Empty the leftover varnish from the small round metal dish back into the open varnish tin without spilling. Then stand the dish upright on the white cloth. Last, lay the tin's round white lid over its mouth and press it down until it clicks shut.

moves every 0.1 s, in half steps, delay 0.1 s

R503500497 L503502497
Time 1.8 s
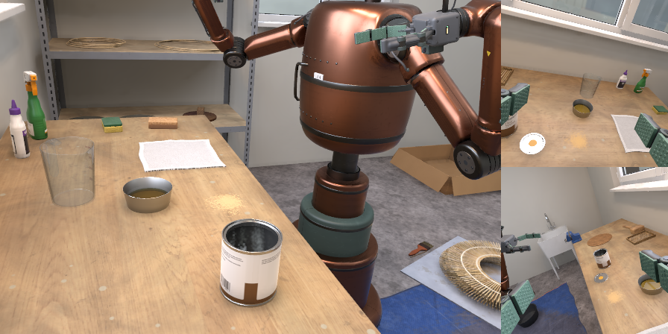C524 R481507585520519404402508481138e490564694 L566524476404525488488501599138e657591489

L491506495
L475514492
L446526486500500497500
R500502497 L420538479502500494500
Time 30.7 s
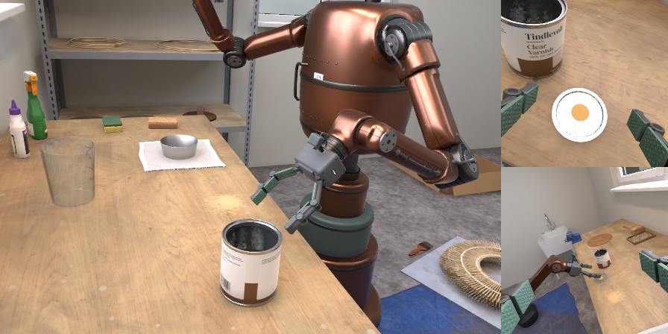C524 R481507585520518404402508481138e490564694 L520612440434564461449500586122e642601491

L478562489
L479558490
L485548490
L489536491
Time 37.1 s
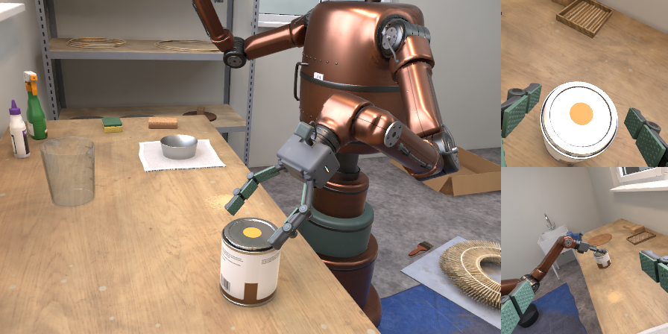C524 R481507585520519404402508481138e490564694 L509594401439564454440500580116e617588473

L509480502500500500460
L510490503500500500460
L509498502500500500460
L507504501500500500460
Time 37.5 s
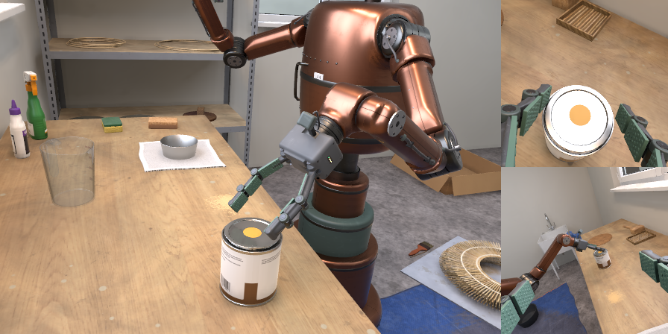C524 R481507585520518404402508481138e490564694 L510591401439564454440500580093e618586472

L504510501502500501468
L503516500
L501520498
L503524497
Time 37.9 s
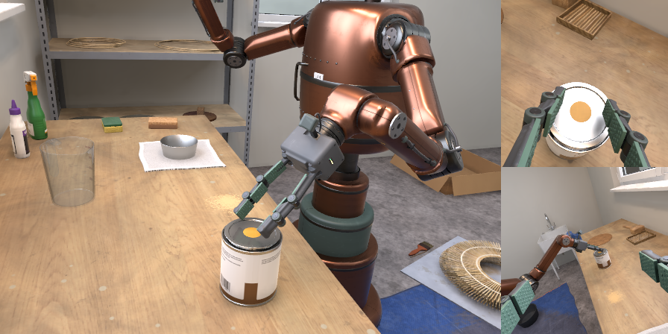C524 R481507585520518404402508481138e490564694 L510591402438564454440500580057e619587472

L501526498
L501528498
L501538498
L501548498
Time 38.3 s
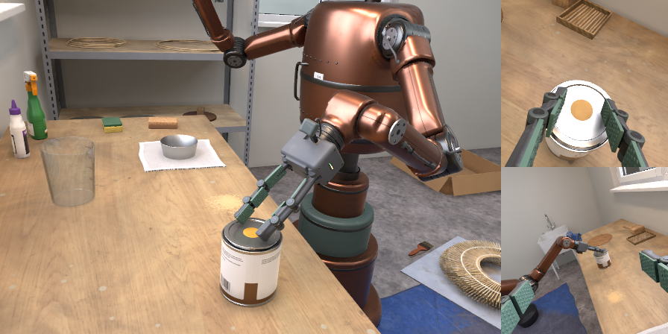C524 R482507585520518404402508481138e490564694 L510593402438563454440500580052e620588473

L503558497e500520516
L503564497504500495500
L501568496
L501568496
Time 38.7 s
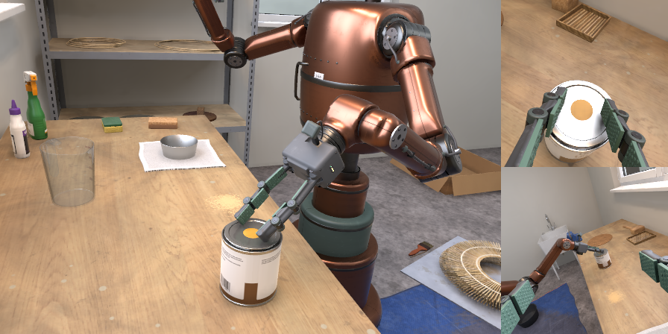C524 R482507586520518404402508481138e490564694 L511594402436560452440500580053e620590475

L501568496
hold
hold
L501550496
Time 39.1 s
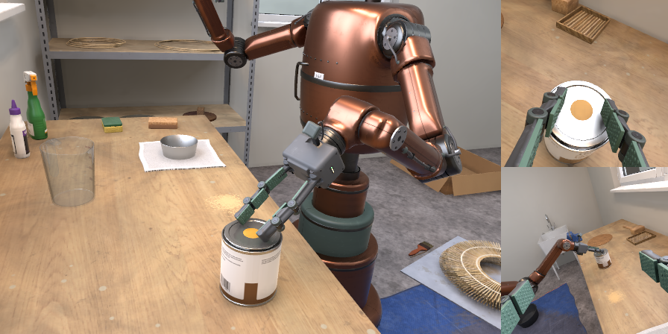C524 R482507586520518404402508481138e490564694 L511594402436559452440500580053e621591476

L501530496
L504496498
L509460502508500491540
L522428514504500495540e502466476
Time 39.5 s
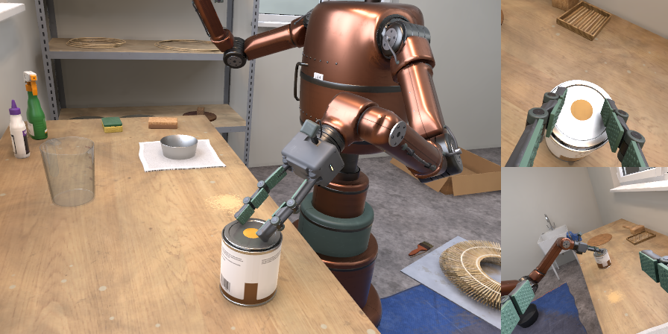C524 R481507585520518404402508482138e490564694 L511594402437562453440500580052e620589474

L536404525501502498540e515468479
L554412541501502498540
L563428543501500498540
L557448538500500500540
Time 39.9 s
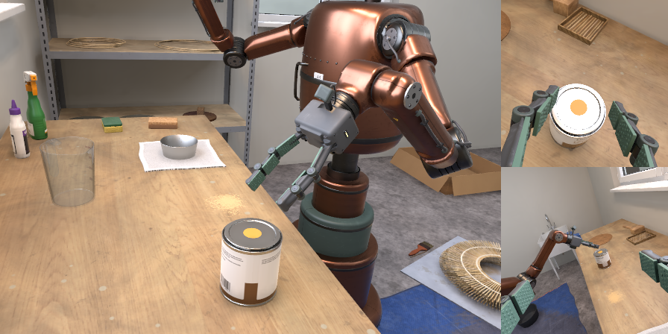C524 R481507585520518404402508481138e490564694 L517578407438564454441500580079e623584471

L543464529500500500540
L525482516500500500540
L512494505501500498537
hold
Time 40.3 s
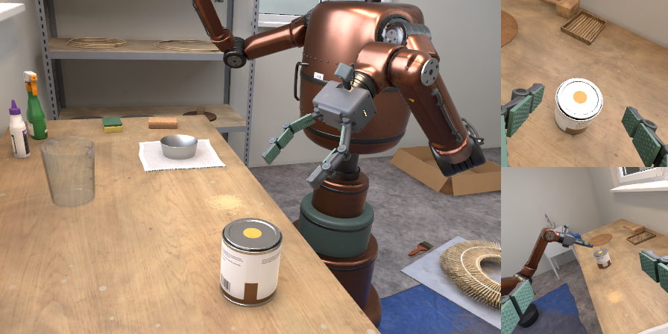C524 R481507585520518404402508481138e490564694 L524572412438564454440501580114e630582470

hold
L501502498
hold
hold
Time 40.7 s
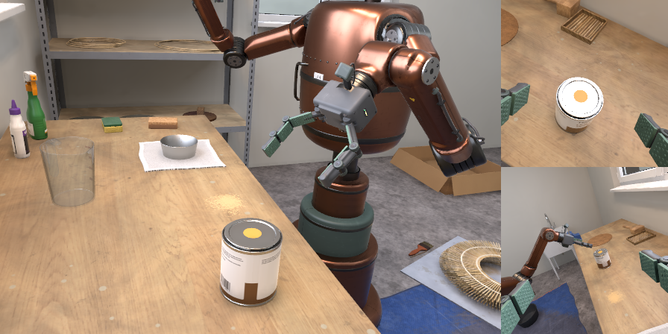C524 R481507585520518404402508481138e490564694 L525572412439564454440500580138e630582470

hold
hold
hold
hold
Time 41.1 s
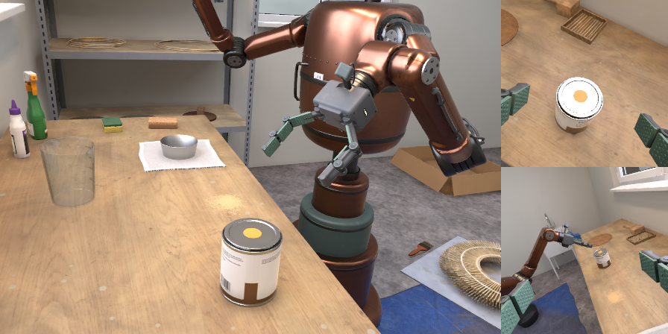C524 R481507585520519404402508481138e490564694 L524572412439564454440500580138e630582470

hold
hold
hold
hold
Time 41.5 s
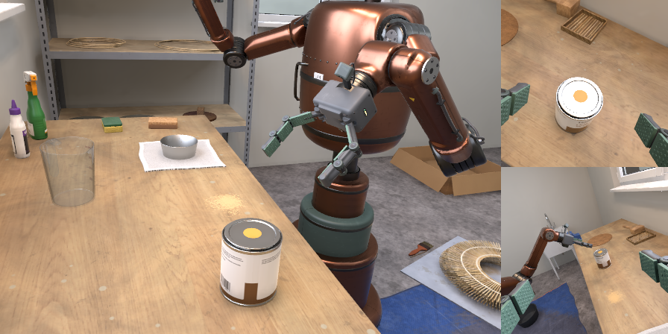C524 R481507585520519404402508481138e490564694 L524572412439564454440500580138e630582470

hold
hold
hold
hold
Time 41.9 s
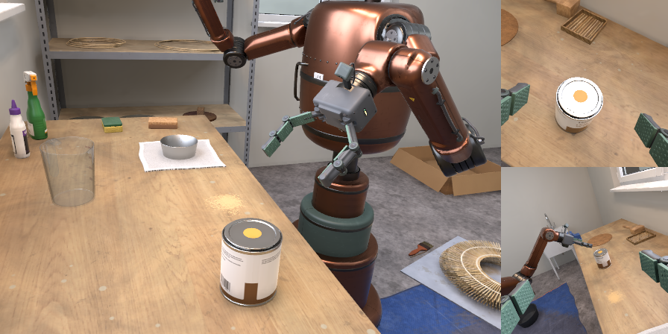C524 R481507585520518404402508481138e490564694 L524572412439564454440500580138e630582470

done
